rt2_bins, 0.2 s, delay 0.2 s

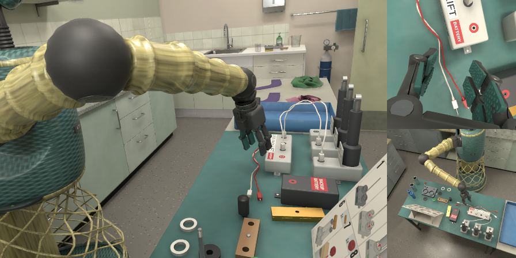R 808 -147 123, 25 17 -95, 58 -81 0, 54. Camera 571 -953 519, 4 93 -36, 99 -8 -9

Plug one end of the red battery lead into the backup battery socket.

0 124 112 125 118 142 150 132
